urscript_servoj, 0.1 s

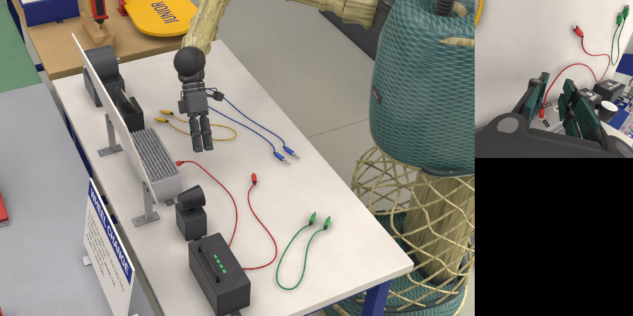R joints 97 40 81 106 113 54 -122, 717 24 82, -3 58 -81, 1 81 58, 29. Torso joints 576. Camera 967 1432 1313, -18 -72 -67, -97 23 2
servoj([1.6855, 0.6957, 1.4167, 1.8419, 1.9804, 0.9347, -2.1343])
rq_move(190)
set_torso([0.576])

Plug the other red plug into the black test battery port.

servoj([1.8144, 0.6463, 1.3082, 1.9346, 1.8347, 0.9123, -1.7033])
